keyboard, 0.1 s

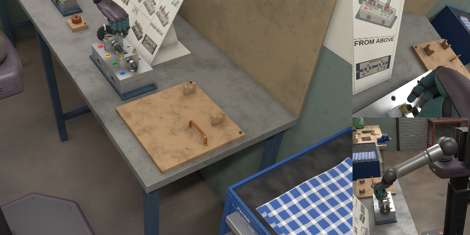R -185 856 1353, 0 100 0, 88 0 -47, 13, tips 15 27 124, 15 67 125, 6 43 74, -10 40 66, -22 40 59. Base. Camera 971, 2 69 73, 100 -3 0

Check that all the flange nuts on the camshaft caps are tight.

> a1 r8 q1 x1
